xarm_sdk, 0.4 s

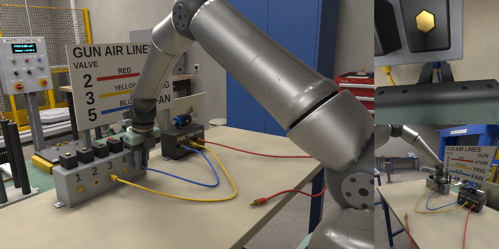R 670 -97 51, 18 0 -98, -1 -100 0, 14. Camera -15 423 411, 65 -71 -26, -74 -67 -4
arm.set_servo_cartesian([669.9, -97.4, 51.0, 179.9, -10.4, -0.7])
arm.set_gripper_position(105)

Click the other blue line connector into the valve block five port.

arm.set_servo_cartesian([667.3, -96.3, 51.0, 179.9, -10.4, -0.7])
arm.set_gripper_position(229)
